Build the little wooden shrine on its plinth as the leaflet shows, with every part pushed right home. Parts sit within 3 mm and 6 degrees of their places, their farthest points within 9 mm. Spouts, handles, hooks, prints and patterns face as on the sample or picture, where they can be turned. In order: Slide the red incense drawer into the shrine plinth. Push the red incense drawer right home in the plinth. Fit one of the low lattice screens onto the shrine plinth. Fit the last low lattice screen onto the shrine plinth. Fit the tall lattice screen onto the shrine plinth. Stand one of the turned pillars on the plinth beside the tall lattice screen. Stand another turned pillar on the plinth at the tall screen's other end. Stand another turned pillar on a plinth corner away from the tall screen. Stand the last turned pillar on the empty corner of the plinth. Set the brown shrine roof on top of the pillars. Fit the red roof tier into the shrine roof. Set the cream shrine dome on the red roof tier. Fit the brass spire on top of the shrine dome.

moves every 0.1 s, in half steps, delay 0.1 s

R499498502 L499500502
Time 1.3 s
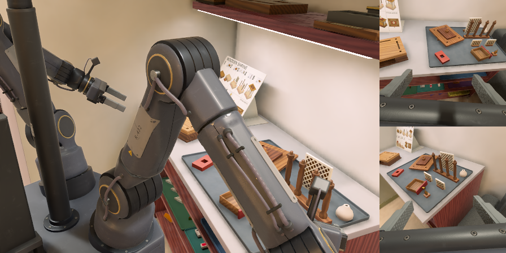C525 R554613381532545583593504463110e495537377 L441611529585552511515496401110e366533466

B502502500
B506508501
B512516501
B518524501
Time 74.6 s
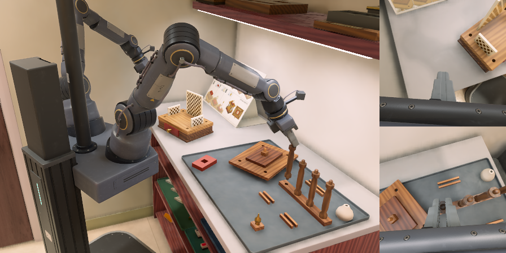C525 R588634500554584508516500401010e492547469 L453635668550586502496504400000e376541621

hold
hold
R496498499
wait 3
R496486505
R493476512500498500500
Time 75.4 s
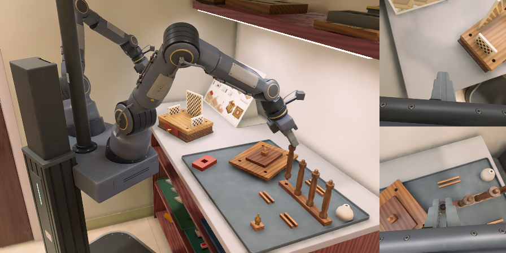C525 R587634500554584508516500401010e492547469 L453635668550586502496504400000e376541621

R485474529500496500500
R475478547500492500500
R464482571500486500500
R451490587500484503500
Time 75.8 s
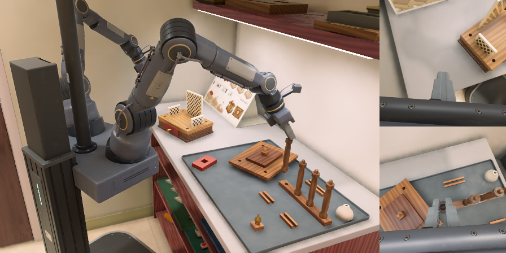C525 R585629506554584510519500402010e490544472 L453635668550586502496504400000e376541621

R441494596500480503500
R437496595500478500500
R432494592500478500500
R428494591500476500500
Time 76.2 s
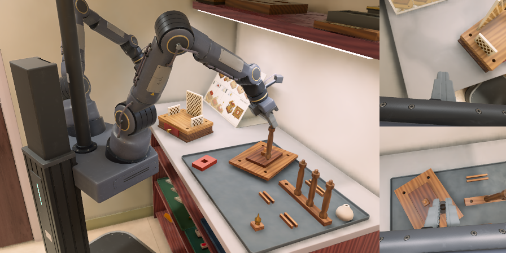C525 R573628527551584518533500406010e487540477 L453635668550586502496504400000e376541621

R423492590502476501500
R423490587502476501500
R421486586500474500500
R424486583500474500500e501496506
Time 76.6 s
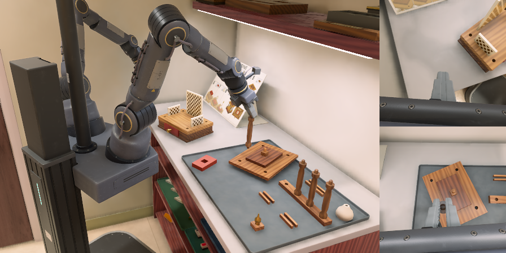C525 R557626546547584526549500413010e483536482 L453635668550586502496504400000e376541621

R421484583502476501500e509502502
R422482581502476501500
R421478583501476498500
R421476586501478498500
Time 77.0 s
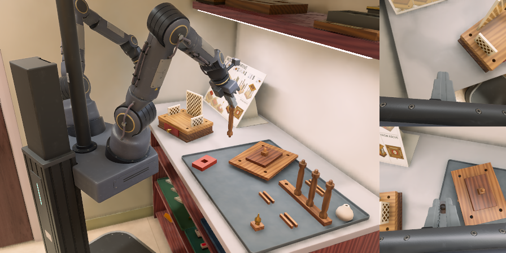C525 R540623564541584535565500424010e484536483 L453635668550586502496504400000e377541622

R424474583502478501500
R427470582502478501500
R428468584500480500500
R431466583501482498500
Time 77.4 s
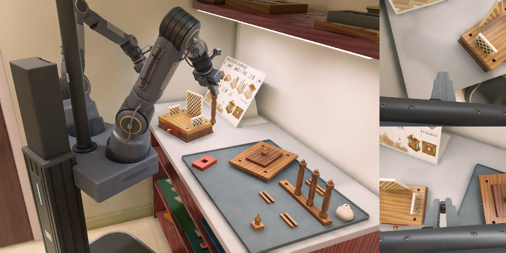C525 R523617583535584541577500436010e492539487 L453635668550586502496504400000e377541621

R433464584503482500500e558526559
R434460586500482500500
R440458585500486500500
R443454588503488500500
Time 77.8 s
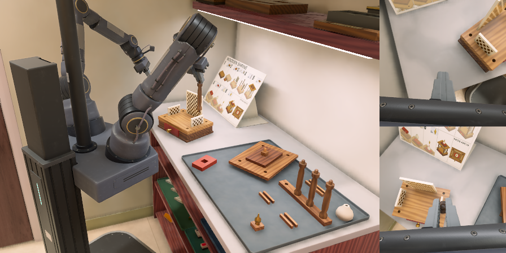C525 R509610602529584546584500447010e505545500 L453635668550586502496504400000e377541622

R449452590503490500500
R456452588500490500500
R462456583
R470466576501496498500
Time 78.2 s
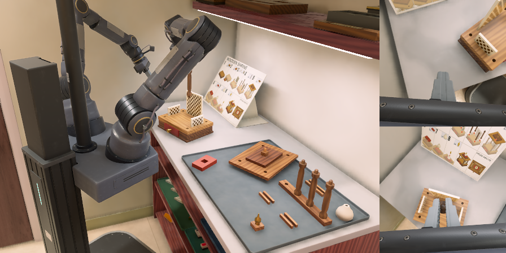C525 R498600622525584548588500453010e508548519 L453635668550586502496504400000e376541621

R479480565
R484494552
R488510544
R491522537
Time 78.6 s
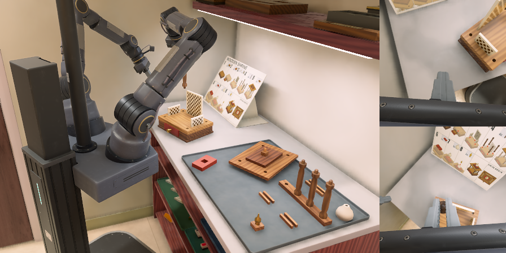C525 R493596637525584549589499455010e506551535 L453635668550586502496504400000e376541621

R493536531
R496548525e507528533
R496564517500500500500
R499578514
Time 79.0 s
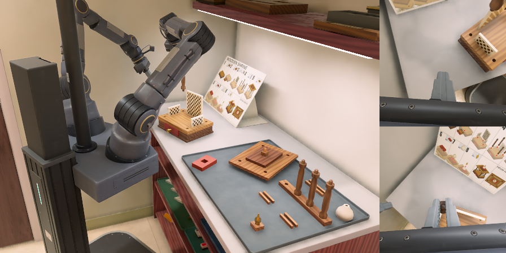C525 R491603644525584549589499455010e506556543 L452635668550586502496504400000e376541621

R498586509
R499588504
R500566500
R500542497
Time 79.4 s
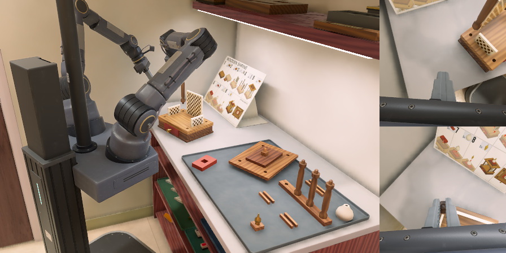C525 R491622647525584549589499455010e508562548 L453635668550586502496504400000e376541621

R498520496
hold
hold
hold
hold
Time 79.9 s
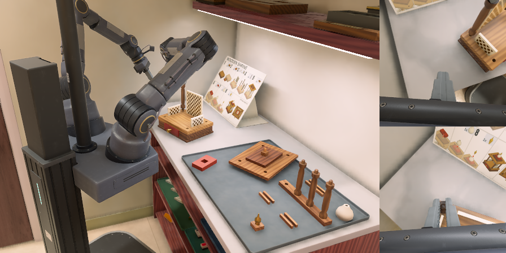C525 R491628647525584549589500455010e509564549 L453635668550586502496504400000e376541621

R502496497
hold
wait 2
R500504497
R498510496
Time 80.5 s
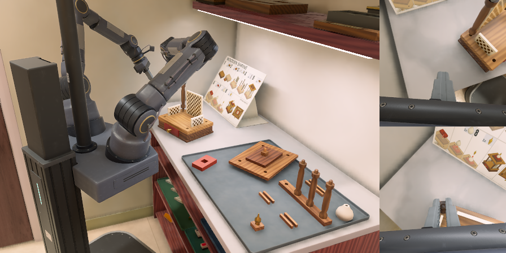C525 R491627647525584549589500455010e509564549 L453635668550586502496504400000e376541621

R498512496
R500512497
R501516498499500502500
R502520497
